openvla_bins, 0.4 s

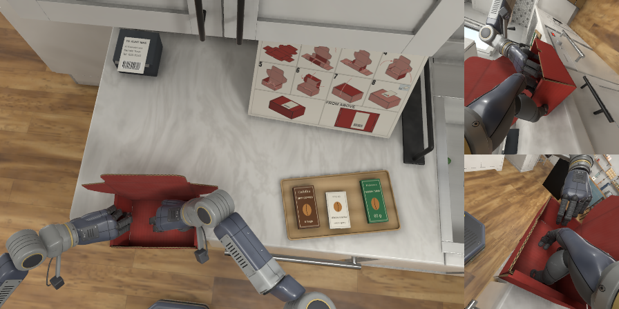R -154 193 1049, -1 30 95, -100 -1 -1, 56, tips 15 11 124, 24 82 125, 7 82 125, -10 40 66, -22 39 60. L -301 170 1029, 15 -22 96, -98 6 17, 14, tips 15 -37 123, 23 -66 124, 6 -65 124, -10 -41 63, -21 -39 57. Base. Camera 1990, 1 -30 -95

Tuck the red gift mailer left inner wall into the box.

128 128 128 128 128 128 155 128 129 129 128 128 128 128 128 128 128 128 128 128 128 128 126 127 124 127 155 120 1 128 126 128 128 130 128 128 129 128 128 128 124 128 127 125 128 128 128
